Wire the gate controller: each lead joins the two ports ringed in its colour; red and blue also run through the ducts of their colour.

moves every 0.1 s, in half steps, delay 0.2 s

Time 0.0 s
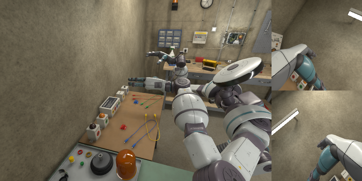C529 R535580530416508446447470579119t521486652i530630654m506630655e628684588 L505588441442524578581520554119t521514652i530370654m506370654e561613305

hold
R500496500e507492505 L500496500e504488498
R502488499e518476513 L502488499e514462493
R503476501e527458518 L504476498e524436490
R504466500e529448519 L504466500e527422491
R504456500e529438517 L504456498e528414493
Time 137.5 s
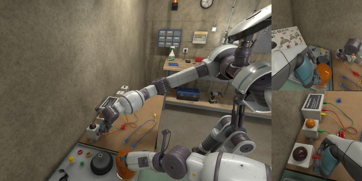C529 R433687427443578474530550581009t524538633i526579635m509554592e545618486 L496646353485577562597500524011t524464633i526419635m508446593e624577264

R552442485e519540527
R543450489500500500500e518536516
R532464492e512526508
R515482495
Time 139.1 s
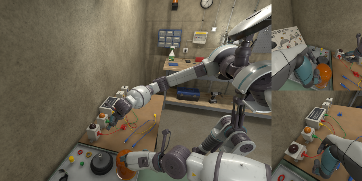C529 R453673426452582468504538592011t524536633i526581635m509555593e550626505 L496646353485577562597500524011t524464633i526419635m508446593e624577264

R560516517513464505500e521506570
R561516518513466505500e523504571
R561516518513466505500e522502569
R562524516513464505500e523502566
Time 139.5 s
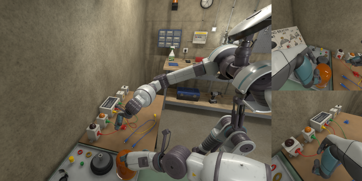C529 R466676429458584465476527593011t524536633i526581635m509555593e554626520 L496646353485577562597500524011t524464633i526419635m508446593e624577264

R559526515512464508500e524502564
R552526514510464508500e526498558
R549532511510464508500e527500554
R543536507511464510500e524500548
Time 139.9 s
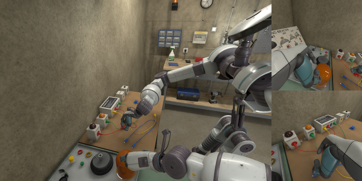C529 R479681433462585463452516587011t524536633i526581635m509555593e559627533 L496646353485577562597500524011t524464633i526419635m508446593e624577264

R536540506511464510500e522500545
R525540502509466509500e521500537
R515538500507468510500e518500529
R509532496504474509500e514502520
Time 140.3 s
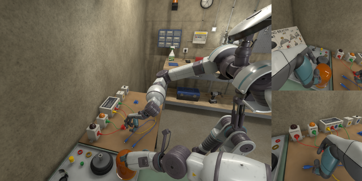C529 R486689434465585461432505573011t524536633i526581635m509555593e564627541 L496646353485577562597500524011t524464633i526419635m508446593e624577264

R504526498502482505500e508502514
R497510499502492504500
R498504501
hold
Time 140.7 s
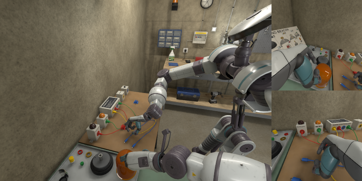C529 R487694433467585459422500563011t524536633i526581635m509555593e566627544 L496646353485577562597500524011t524464633i526419635m508446593e624577264

hold
hold
R492504486
R482508471
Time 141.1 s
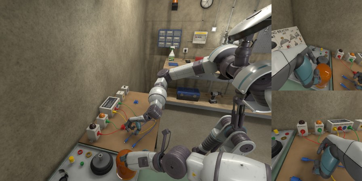C529 R487694433467585459422500563011t524536633i526581635m509555593e566627544 L496646353485577562597500524011t524464633i526419635m508446593e624577264

R476512456
R471514456e479508453
R476516461498502501500e483506457
R483518472
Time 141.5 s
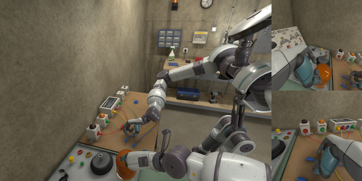C529 R483696426467585459422500563011t524536633i526581635m509555593e563629537 L496646353485577562597500524011t524464633i526419635m508446593e624577264

R492522488
R498524496500500500500
R501516502
hold
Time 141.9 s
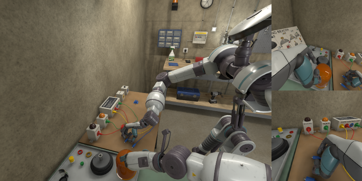C529 R481700422466585459423500564011t524536633i526581635m509555593e562631532 L496646353485577562597500524011t524464633i526419635m508446593e624577264

R500502500
hold
Rt500501500i500498500
Rt500505500i501495500
hold
Ri500495500
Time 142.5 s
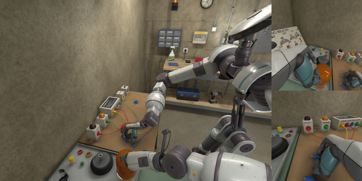C529 R481701422466585459423500563010t525536633i526580635m509555593e562632532 L496646353485577562597500524011t524464633i526419635m508446593e624577264

Ri500495500
Ri500495500
Rt499502500i500495500
Rt499503500i500499500
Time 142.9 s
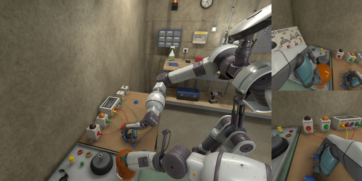C529 R481701422466585459423500563003t525541633i527573635m509555593e562632532 L496646353485577562597500524011t524464633i526419635m508446593e624577264

Rt500503499i501497498m500500499
Rt500507496i501493495m500499496
Rt501511495i502489494
Rt501508496i502491496m500500496
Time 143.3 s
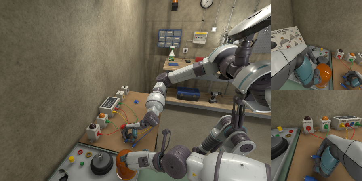C529 R481701422466585459423500563000t525542633i527571635m509555591e562632532 L496646353485577562597500524011t524464633i526419635m508446593e624577264

R500498500t500506498i501494498m500500496
R498486501t500504499i501496499m500500496
R497468503500504500500m500500496e491484504
R492446512500510500500m500500496e487476506
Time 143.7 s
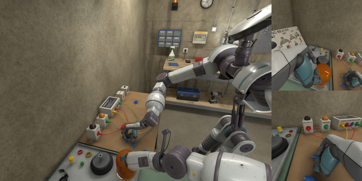C529 R481701422466585459423500563000t525542633i527570635m509554587e562632532 L496646353485577562597500524011t524464633i526419635m508446593e624577264

R490430522500518500500t501506498i501494498m500500496e487474506
R492420541500526500500t501507497m500500496e492474512
R500422559502530499500t501508497i501493497m500501497e497474523
R509434579502530499500t501509496i501492496e506478537
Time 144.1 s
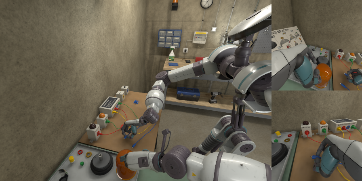C529 R479687427462584462431500572000t525542633i528570636m509554581e560627534 L496646353485577562597500524011t524464633i526419635m508446593e624577264

R516446589499530498500t501510495i501490495m500501499e515482548
R523462599499528498500t502512494i502489494e525486555
R528472601502526499500t502513494i502489494e530490557
R532486604502526499500e535494559
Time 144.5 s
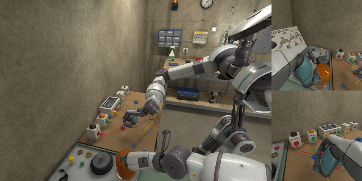C529 R481676442456584470445501583000t525543633i527570635m509555579e563623543 L496646353485577562597500524011t524464633i526419635m508446593e624577264

R534494603502526499500e538496560
R532500604502524499500e542496560
R534506603502524499500e546498558
R534512603500524500500e548500557
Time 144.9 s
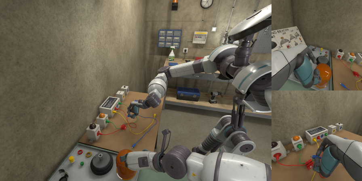C529 R487673463451585478460501592000t525543633i527570635m509556579e571622556 L496646353485577562597500524011t524464633i526419635m508446593e624577264

R535518603502524499500e549500555
R533524602502524499500t501511495i502490495e549502550
R529524599502524499500t501510496i501492496e549500546
R528534597500524500500t501509496e549504541
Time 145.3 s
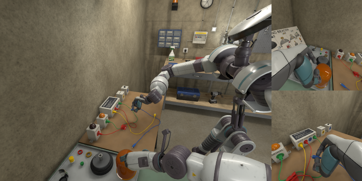C529 R494676485448585487476501597000t525543633i527570635m509556579e581621567 L496646353485577562597500524011t524464633i526419635m508446593e624577264

R528538595500526500500t501506497i501495498m500500499e547506536
R525548594502528499500e541510528
R518554588502530499500e534514517
R508566575502532499500e521524502
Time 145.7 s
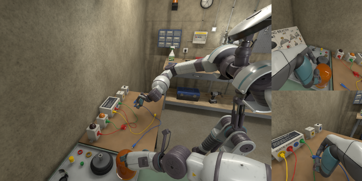C529 R499683505447585496493501600000t525543633i527570636m509556578e591622575 L496646353485577562597500524011t524464633i526419635m508446593e624577264

R497568561502532499500e508530488
R492560536501526497500t501507497i501494497e495530480
R489540518500518500500t501509496i501493496e491522480
R494522505500510500500t502510495i502491495
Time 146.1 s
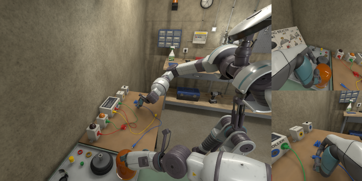C529 R500697521448585508516500599000t525543633i527570636m509556578e593628574 L496646353485577562597500524011t524464633i526419635m508446593e624577264

R498508501t501506497i501495497
Ri501495498
hold
hold
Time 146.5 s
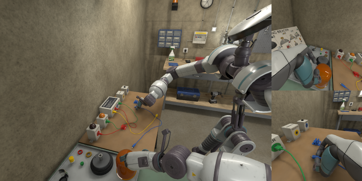C529 R499700522448585511521500598000t525543633i527570635m509556578e592629572 L496646353485577562597500524011t524464633i526419635m508446593e624577264

hold
Rt500503499i500497499
R500500500t500499500i500499500
Ri500501500
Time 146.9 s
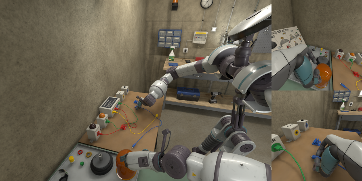C529 R499700522448585511521500598000t525543633i527570636m509556578e592629572 L496646353485577562597500524011t524464633i526419635m508446593e624577264

hold
Rt500500499i500501499
Rt500499500i500501500
Rt500495500i499505500m500500501
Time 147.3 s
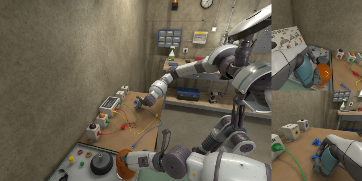C529 R499700522448585511521500598002t525541634i527571636m509556578e592629572 L496646353485577562597500524011t524464633i526419635m508446593e624577264

Rt500492500i499510499m500499507
Rt500495500i499508499m500499510
Rt500499500m500499511
hold
